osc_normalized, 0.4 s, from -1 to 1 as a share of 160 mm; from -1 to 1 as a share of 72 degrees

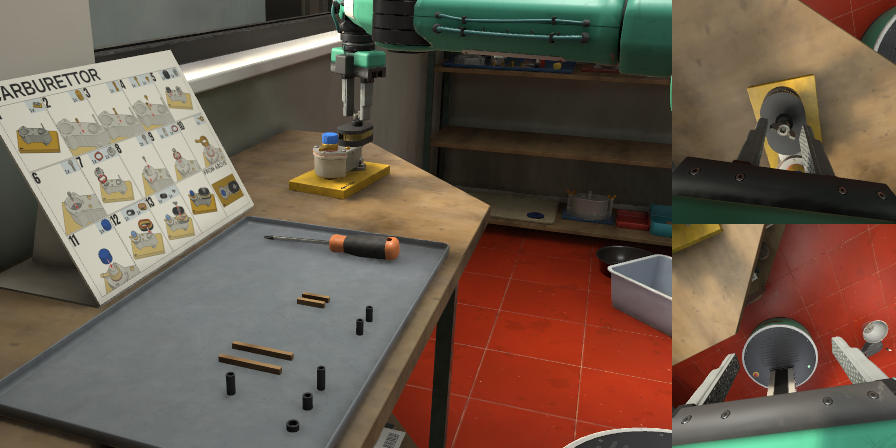R 487 -118 258, 0 0 -100, 0 -100 0, 110. L 742 31 130, 1 0 -100, -97 23 -1, 39. Base. Camera -62 1171 404, 56 -75 -34, -80 -60 1

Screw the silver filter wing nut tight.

[0.000, 0.000, 0.000, 0.000, 0.000, 0.000, -1.00, 0.002, 0.002, 0.000, -0.001, 0.004, 0.617, 0.30, 0.000, 0.000, 0.000]
